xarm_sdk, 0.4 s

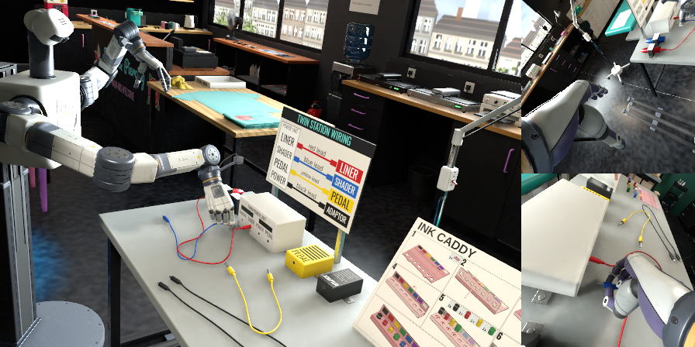R 687 -131 22, 18 16 -97, 44 -89 -7, 0, tips 12 35 106, 19 55 109, 7 45 63, -10 43 56, -22 42 51. L 300 359 322, 0 0 -100, -100 0 0, 96, tips 15 12 123, 21 -106 124, 4 -106 125, -13 -107 122, -28 -104 102. Base. Camera 805 -1512 726, -2 94 -35, 99 6 11
right.set_servo_cartesian([686.8, -131.2, 21.6, -176.1, -13.4, 25.4])
right.set_gripper_position(0)
right.move_thumb(12.5, 35.4, 105.8)
right.move_index(18.9, 55.2, 108.5)
right.move_middle(6.7, 45.4, 62.5)
right.move_ring(-10.4, 43.3, 55.6)
right.move_little(-22.2, 42.3, 50.7)
left.set_servo_cartesian([299.7, 359.2, 322.0, -180.0, 0.0, -90.0])
left.set_gripper_position(850)
left.move_thumb(15.1, 12.0, 123.1)
left.move_index(21.1, -105.7, 124.2)
left.move_middle(4.0, -106.2, 125.3)
left.move_ring(-12.5, -106.9, 121.5)
left.move_little(-28.1, -104.4, 102.2)
base.move(0.0, 0.0, 0.0)

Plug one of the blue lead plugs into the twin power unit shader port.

right.set_servo_cartesian([689.4, -128.1, 21.6, -176.1, -13.3, 24.9])
right.move_thumb(15.8, 43.0, 102.6)
right.move_index(20.4, 47.2, 104.2)
right.move_middle(6.7, 45.5, 62.6)
right.move_ring(-10.5, 43.5, 55.3)
right.move_little(-21.6, 41.9, 50.9)
left.set_servo_cartesian([299.9, 359.7, 322.0, -180.0, 0.0, -90.0])
base.move(0.1, 0.0, 0.0)
